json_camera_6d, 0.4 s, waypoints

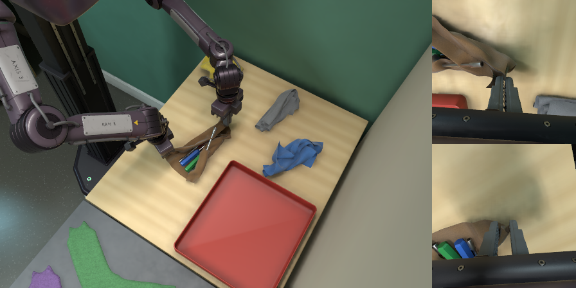R -172 20 1283, 6 37 93, -56 -76 34, 16. L 38 -78 1277, 2 56 83, 60 -67 43, 2. Base. Camera 1957, 2 -48 -88
{"right": {"position": [-0.172, 0.020, 1.283], "rotation": [-0.827, 0.537, -0.165, -0.559, -0.757, 0.338], "gripper": 0.016}, "left": {"position": [0.038, -0.078, 1.277], "rotation": [-0.797, -0.491, 0.353, 0.604, -0.671, 0.431], "gripper": 0.002}, "base": [0.000, 0.000, 0.000]}

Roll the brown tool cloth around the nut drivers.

{"right": {"position": [-0.172, 0.020, 1.282], "rotation": [-0.827, 0.537, -0.165, -0.559, -0.757, 0.339], "gripper": 0.026}, "left": {"position": [0.038, -0.078, 1.277], "rotation": [-0.797, -0.490, 0.354, 0.604, -0.670, 0.431], "gripper": 0.000}, "base": [0.000, 0.000, 0.000]}
